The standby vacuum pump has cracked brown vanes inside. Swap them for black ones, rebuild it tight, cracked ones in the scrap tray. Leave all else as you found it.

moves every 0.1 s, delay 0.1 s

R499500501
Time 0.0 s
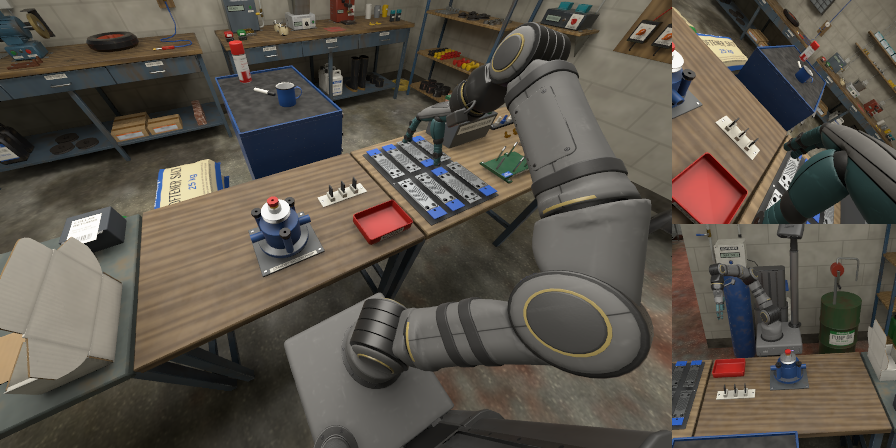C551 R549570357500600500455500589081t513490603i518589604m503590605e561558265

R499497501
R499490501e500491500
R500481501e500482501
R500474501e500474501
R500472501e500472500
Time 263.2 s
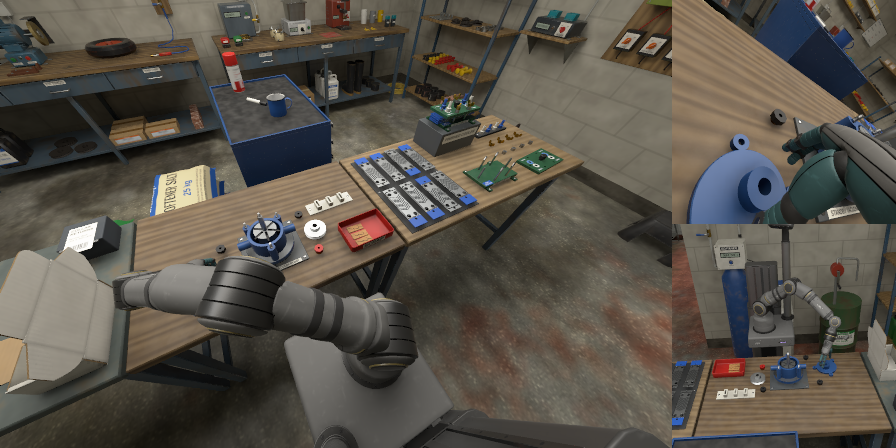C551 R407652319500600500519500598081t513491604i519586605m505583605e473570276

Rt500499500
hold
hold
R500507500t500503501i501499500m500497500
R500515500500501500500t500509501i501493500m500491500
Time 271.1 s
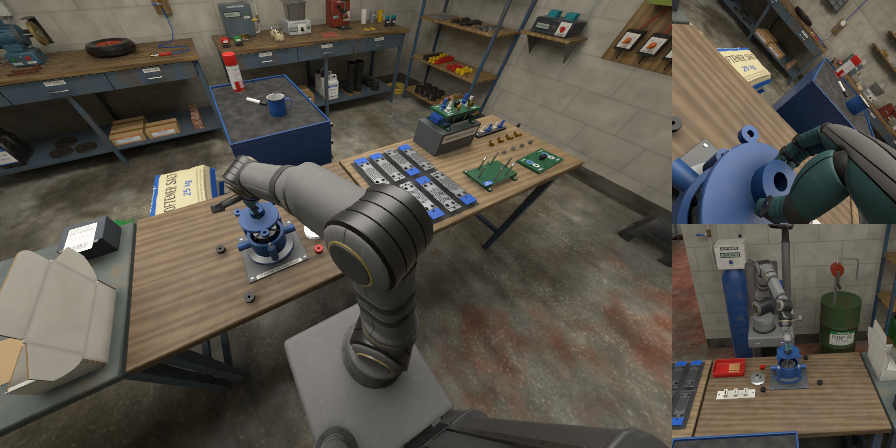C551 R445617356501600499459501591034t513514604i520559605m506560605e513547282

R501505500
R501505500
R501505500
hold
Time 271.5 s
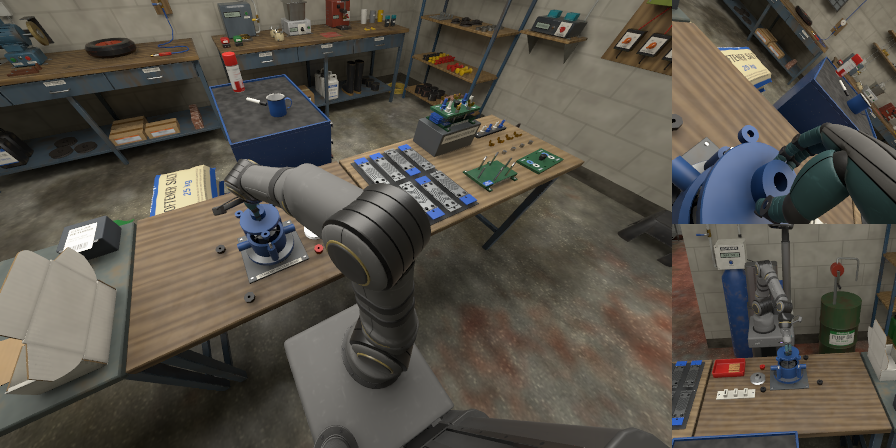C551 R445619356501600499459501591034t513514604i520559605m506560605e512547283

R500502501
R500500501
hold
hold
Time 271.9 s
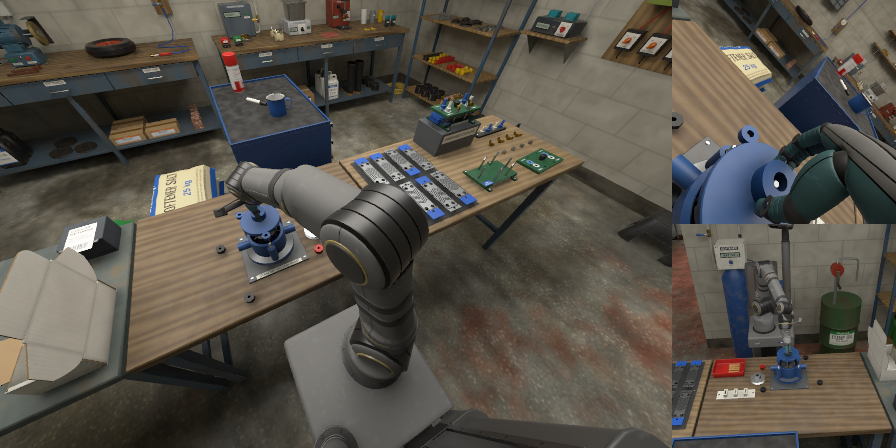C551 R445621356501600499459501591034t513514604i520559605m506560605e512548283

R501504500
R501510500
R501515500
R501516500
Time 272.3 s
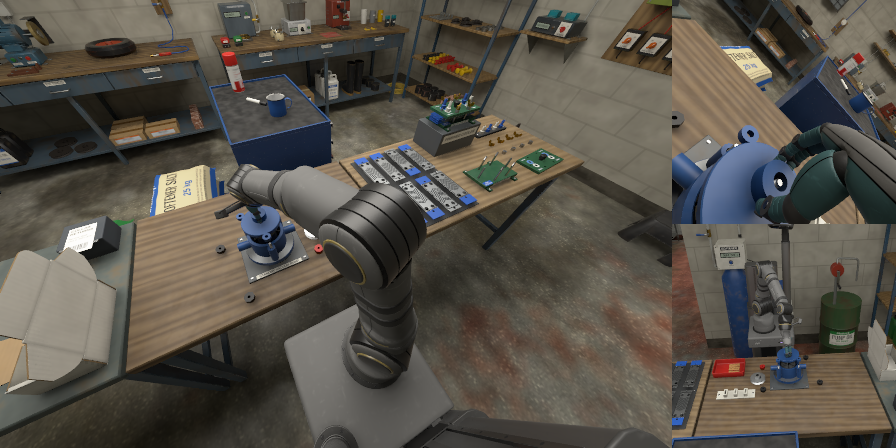C551 R445623356501600499459501591034t513514604i520559605m506560605e512548283

R501514501
R501511501t505538486i498482495
R501508501
R501506500
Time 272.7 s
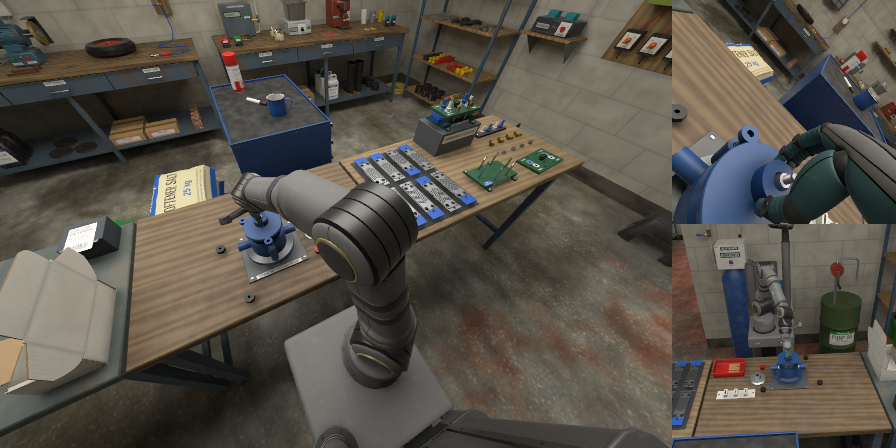C551 R446628356501600499459501591034t513514604i520559605m506560605e510548284

R500505500
R500506500
R500508500
R500510500
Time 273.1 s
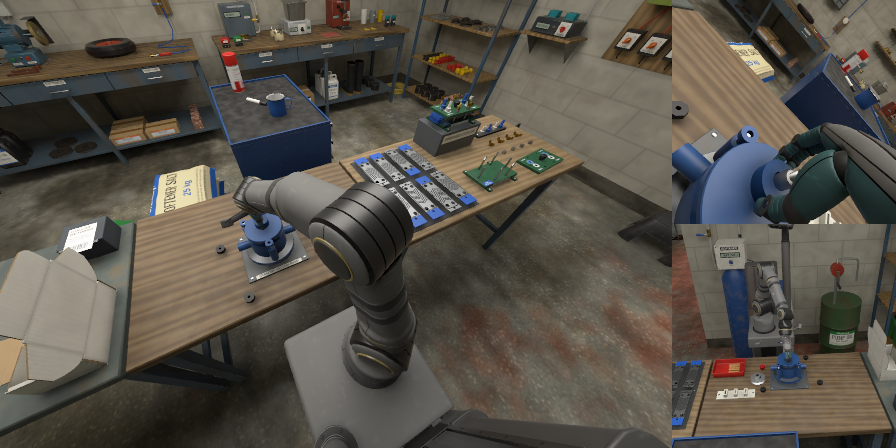C551 R445630356501600499459501591034t513514604i520559605m506560605e509548284

R500510500
R500509500t503529491i498486496m499486495
Rt501510499i499495499m500495499
R500503501t500499500i500501500m500501500
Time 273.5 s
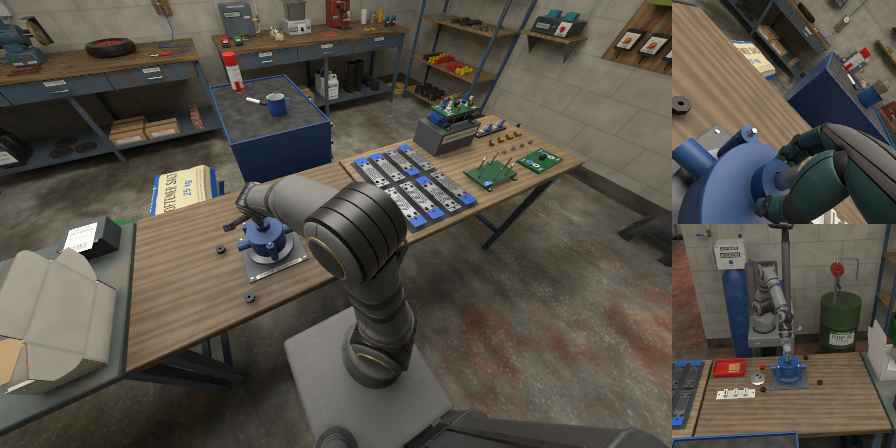C551 R445633356501600499459502591034t513514604i520560605m505560605e507549285

Rt500499500i500501500
Rt501499500i500502500m500502500
Rt501499500i500502500m500502500
Rt501496500i500506500m500506500
Rt500492500i500511500m500510500
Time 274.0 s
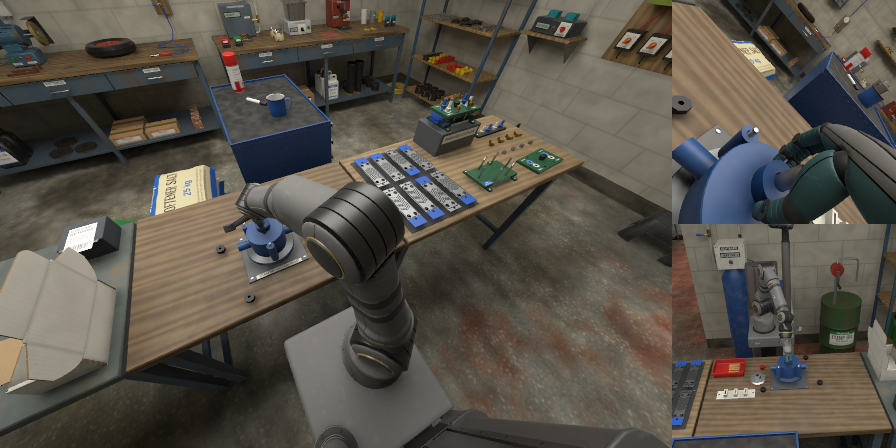C551 R445634356501600499459501591039t513510605i520562606m506563605e507549285

Rt499494500
Rt499498500
hold
R501493500t500505500i500496500m500495500
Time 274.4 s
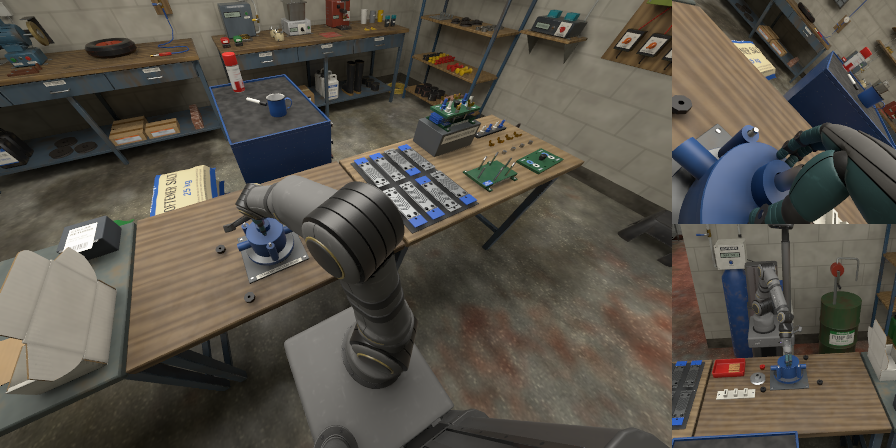C551 R445634356501600499459501591055t513504605i520572606m506572605e507549285

R501482500t500505500
R500466498500500501500t500505500i500496500m500495500
R500452493t500504500i500496500m500497500
R498450483t500501500i500499500m500499500
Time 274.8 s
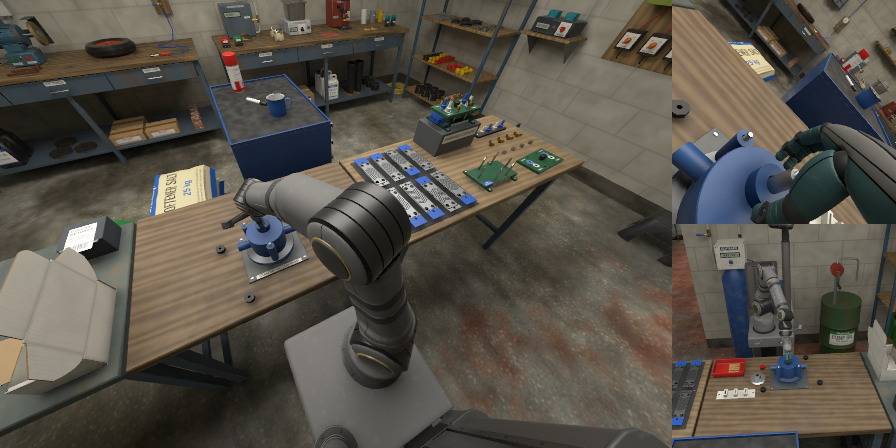C551 R445629356501600499459501591047t513509605i520569606m506568605e509548284

R497461470500501500500t500510499i499495499m500495499
R494483456t500501500i500499500m500499500
R493507445500502500500t500508499i499495499m500496499
R492527440t500498500i500501500m500502500
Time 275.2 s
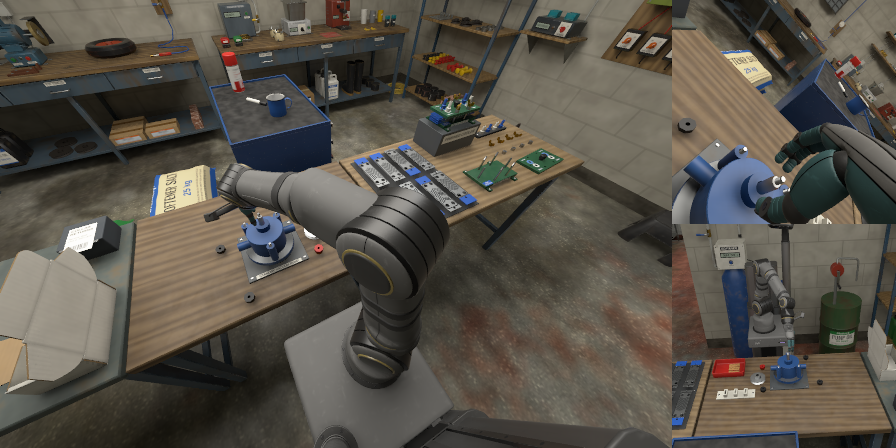C551 R444616348500600499460501592037t513515604i520565605m506564605e517546279

R492541440500502500500
R492549442
R493555445500501500500
R494556450500501500500
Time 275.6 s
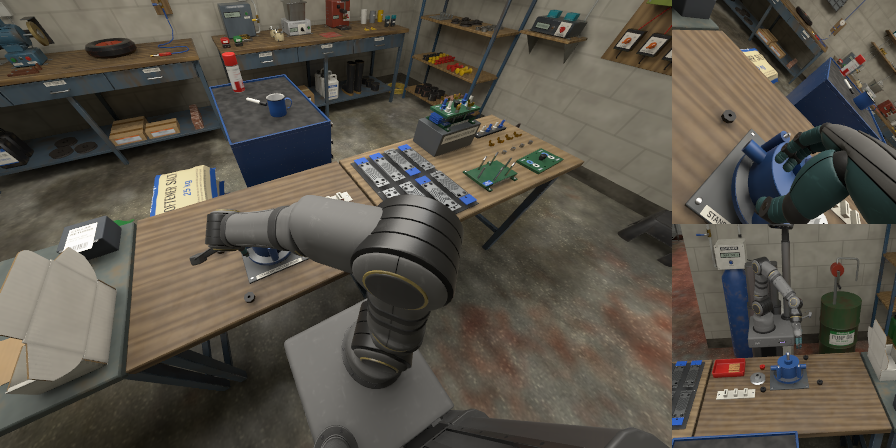C551 R441627328500600500462500592039t513514604i520565605m506566605e519546277

R495556456
R496549465
R497539476
R499526487
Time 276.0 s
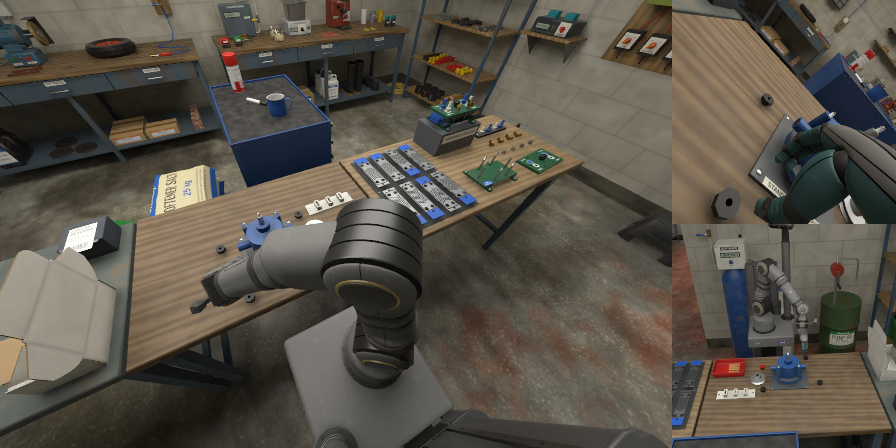C551 R439645313501600500462500593040t513513604i520566605m506566605e510547277

R500514494
hold
hold
hold
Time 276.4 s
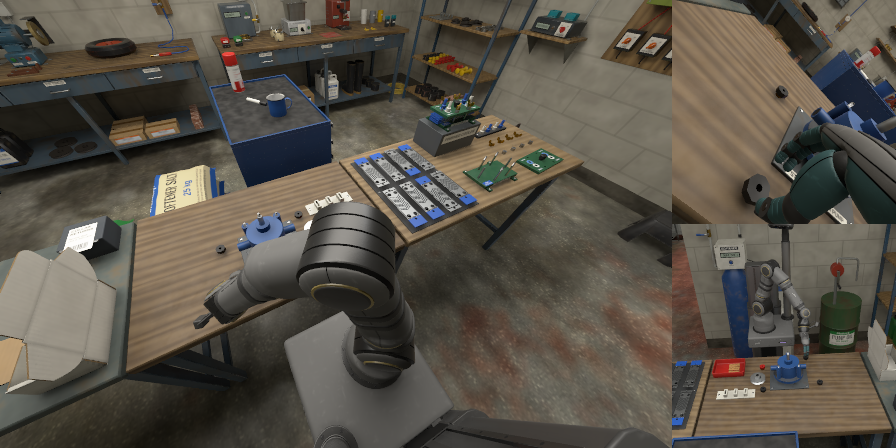C551 R439652309500600500463500593040t513513604i520566605m506566605e506549277

hold
R501510501
R501519501
R501523501
R500520501t500503500i500498500m500498500
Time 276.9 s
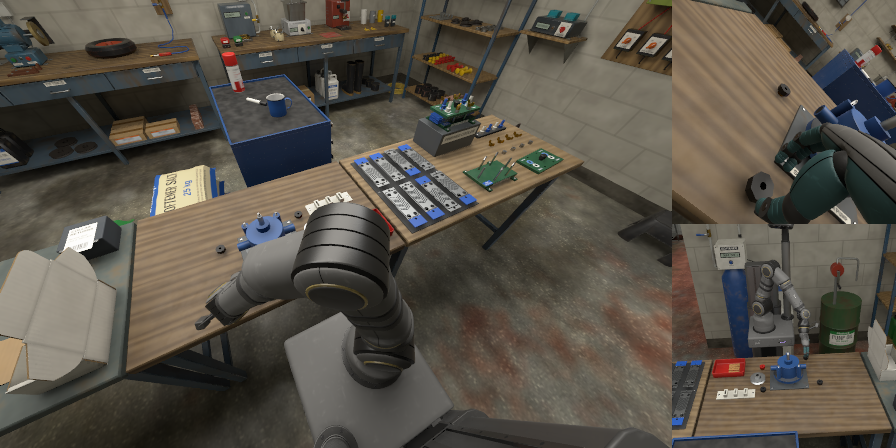C551 R439654309500600500463500593040t513513604i520566605m506566605e503549278

R500513501t500505500i500495500m500495500
R500508501e492503497
Rt500504500i500496500m500496500
Rt500504500i500496500m500496500
